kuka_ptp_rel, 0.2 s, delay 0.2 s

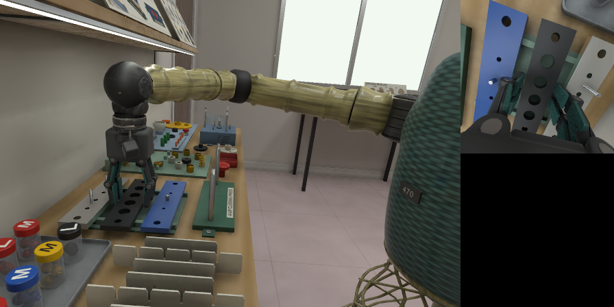R joints 95 33 89 96 -86 -92 -25, 773 -61 35, 0 0 -100, 100 -2 0, 57. Torso joints 446. Base. Camera 616 493 315, -8 -95 -30, -100 6 7

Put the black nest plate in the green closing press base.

PTP_REL {A1 -0.03, A2 -0.08, A3 -0.03, A4 -0.06, A5 0.01, A6 0.05, A7 0.01}
GRIP(41.5)
